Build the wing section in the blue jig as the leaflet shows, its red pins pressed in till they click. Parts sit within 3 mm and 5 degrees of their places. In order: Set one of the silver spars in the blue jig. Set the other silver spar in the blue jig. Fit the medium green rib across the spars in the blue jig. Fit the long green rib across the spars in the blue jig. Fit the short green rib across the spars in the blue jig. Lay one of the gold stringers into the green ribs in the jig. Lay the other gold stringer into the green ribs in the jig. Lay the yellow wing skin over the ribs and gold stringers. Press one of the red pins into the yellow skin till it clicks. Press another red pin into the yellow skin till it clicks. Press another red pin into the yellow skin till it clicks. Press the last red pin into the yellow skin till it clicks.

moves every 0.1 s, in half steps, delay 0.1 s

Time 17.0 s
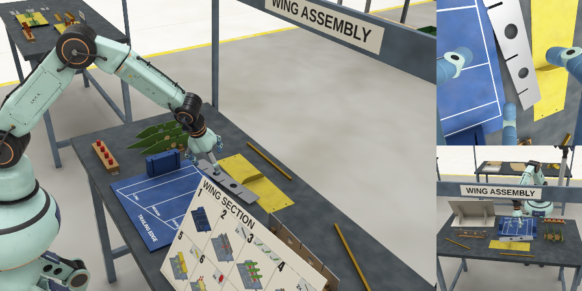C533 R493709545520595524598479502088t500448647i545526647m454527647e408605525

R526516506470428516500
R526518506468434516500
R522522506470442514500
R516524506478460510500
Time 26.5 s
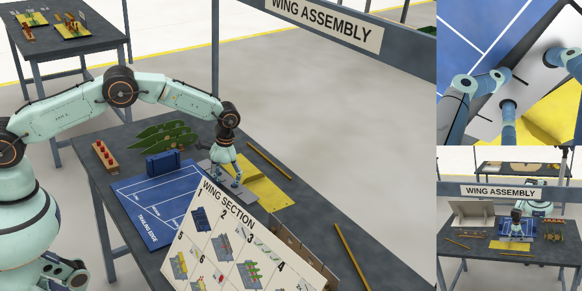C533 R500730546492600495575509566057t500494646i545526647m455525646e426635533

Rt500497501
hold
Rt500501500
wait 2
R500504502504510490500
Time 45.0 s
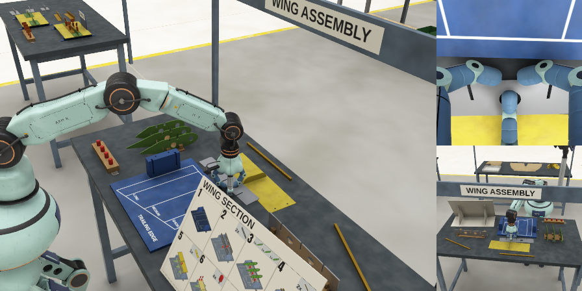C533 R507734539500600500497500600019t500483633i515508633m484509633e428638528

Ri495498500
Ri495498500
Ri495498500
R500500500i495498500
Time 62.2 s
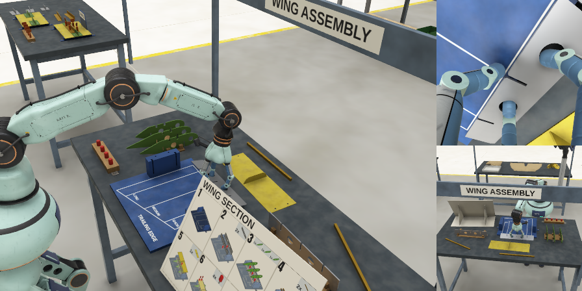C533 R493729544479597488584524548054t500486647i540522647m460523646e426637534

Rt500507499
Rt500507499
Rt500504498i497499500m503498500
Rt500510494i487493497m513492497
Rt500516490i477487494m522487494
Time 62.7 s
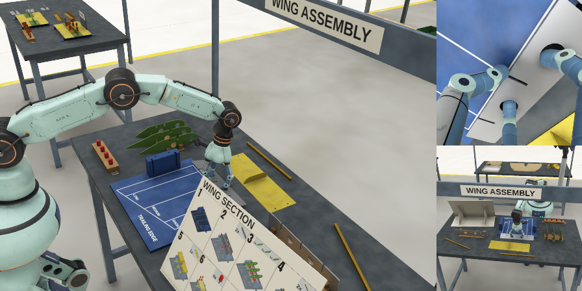C533 R492729544479597488584525548050t500491647i539522647m461523647e426637534

Rt500518488i473485491m526485492
Ri474485492
Rt500516490
Rt500515491
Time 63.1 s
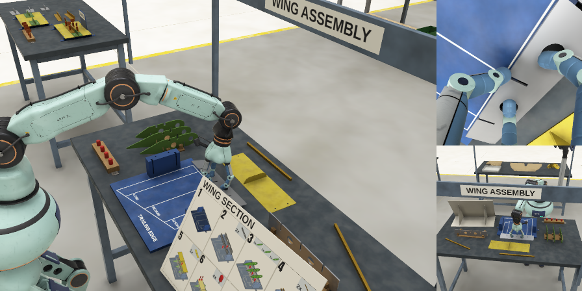C533 R493729544479597488584524548045t500495644i537521646m463522646e426637534

Rt500511494i474487491m526488492
hold
R500500500
R500488500
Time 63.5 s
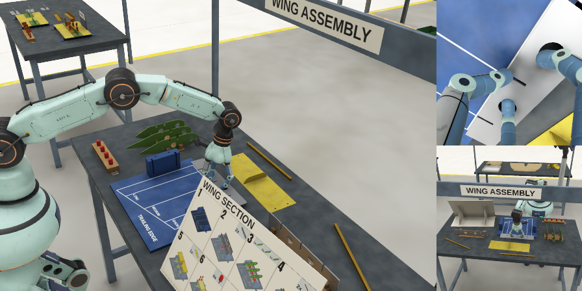C533 R493729544479597488584524548042t500496644i537519646m463520646e426637534

R500470500i474490492m526490492
R500444500
R500426500t500514491i478490493m521489493
R500418500
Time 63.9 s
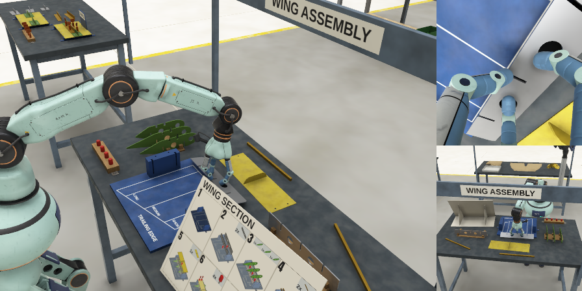C533 R493723544479597488584524548038t500496644i535518645m466519645e425634534

R500424500
R500442500
R502460500
R500480500
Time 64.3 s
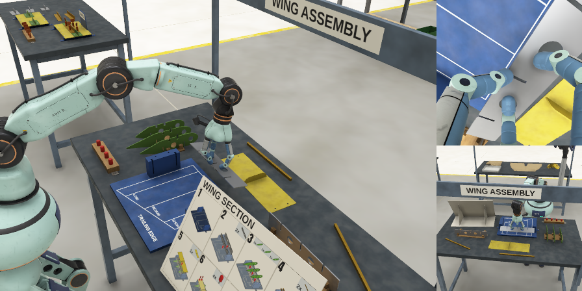C533 R492707544479597488584524548038t500496644i534518645m466519645e422627533

R500494500
hold
hold
R498478500506508504500
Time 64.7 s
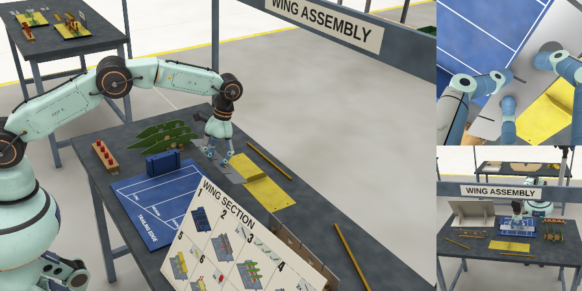C533 R493704544479597488584524548038t500496644i534518645m466519645e422627533

R496460500514520508500
R490456500524534512500
R484460502532548518500
R478466504538556521500
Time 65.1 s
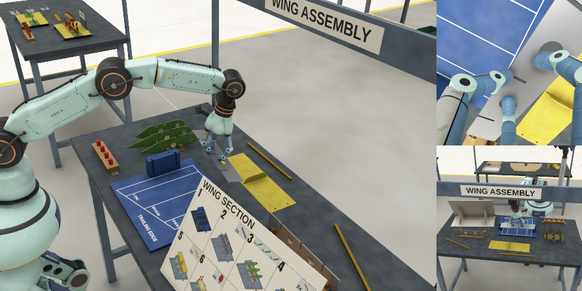C533 R491698544473596501589524538038t500496644i534518645m466519645e423627529

R472474506540558523500
R464482509542560523500
R462488509542560521500
R460492507540560521500
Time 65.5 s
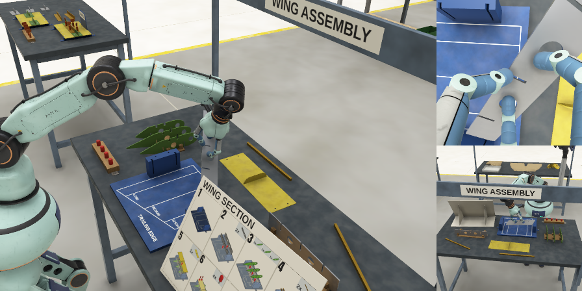C533 R485692547467585542594533507038t500496644i534518645m466519645e421620519

R458496505540558521500
R454500505542558523500
R454500501540558523500
R458496493538558521500
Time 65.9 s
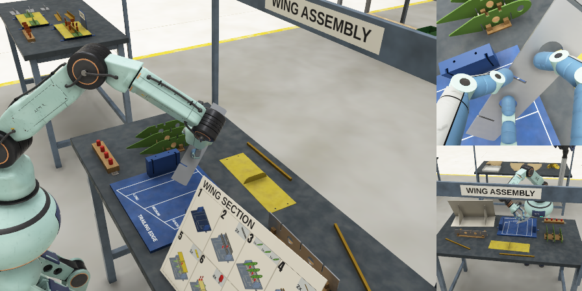C533 R477690550482561577584551480038t500496644i534518645m466518645e413609512

R464492485540558521500
R478488474540558523500
R494486468538556523500
R503490464538556521500
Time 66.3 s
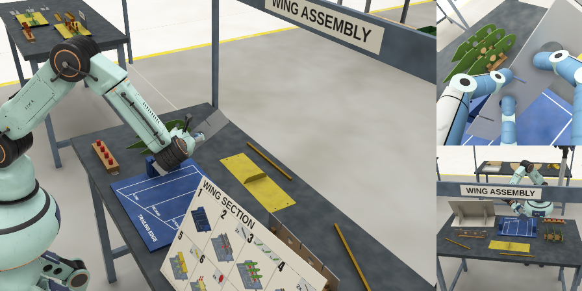C533 R470687546517531594557574465038t500496644i534518645m466518645e405602505

R510494466540556521500
R512500468540556521500
R514508468538556521500
R512518474536554519500
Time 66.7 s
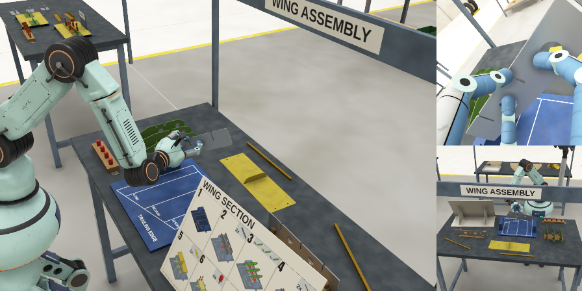C533 R473685539548511587533590470038t500496644i534518645m466519645e405602503

R508524480534552520500
R504530488532548518500
R500534494528540516500
R498536498520530512500
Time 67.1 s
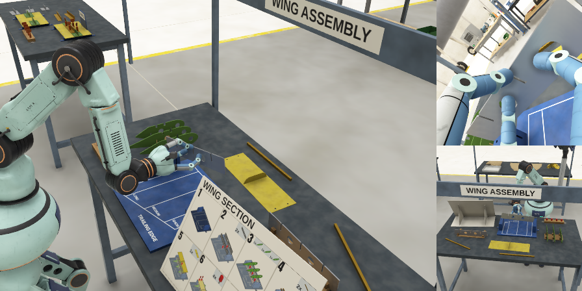C533 R476690534577500563510599487038t500496644i534518645m466519645e409605506

R498534500512518506500
R498522500506508502500
hold
hold
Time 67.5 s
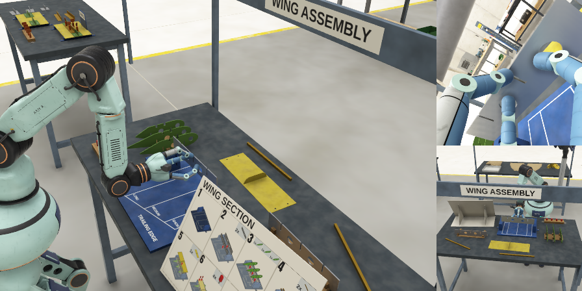C533 R475697533586499550503600497038t500496644i534518645m466519645e414611510

R500498502500500500500
hold
R500500500
hold
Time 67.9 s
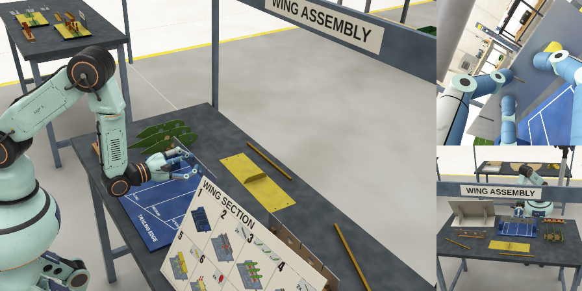C533 R475697533586499550503600497038t500496644i534518645m466519645e414611510

R500508498
R500516498498500502500
R502518498
R500518500
